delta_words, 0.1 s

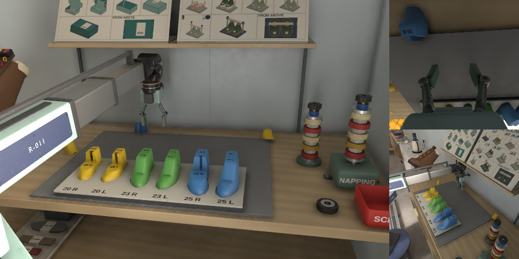R -166 453 1227, 0 100 0, 98 0 -20, 67. Base. Camera 532, -1 37 93, 100 2 0

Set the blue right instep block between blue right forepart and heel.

R left 46 down 3 away 65 tipaway 0
